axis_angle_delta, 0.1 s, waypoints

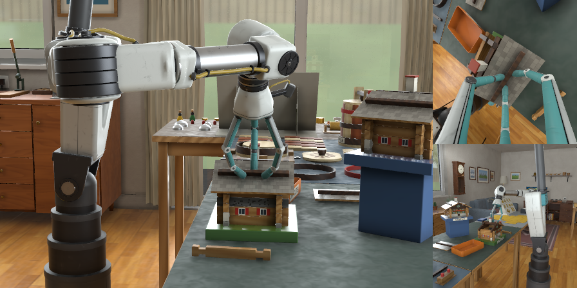R 433 -197 141, 2 42 -91, -3 -91 -42, 26, tips 0 -7 200, 22 13 199, -21 13 199. Base. Camera 432 -1606 425, -5 99 -16, 100 6 1

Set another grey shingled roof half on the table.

position: 0.0 -0.4 0.7; rotation: -0.73 -0.16 -0.67 0.8; gripper: 1.1; thumb: 0.0 0.8 -0.2; index: -0.3 -0.6 -0.1; middle: 0.2 -0.5 -0.1
base: 0.0 0.1 0.0
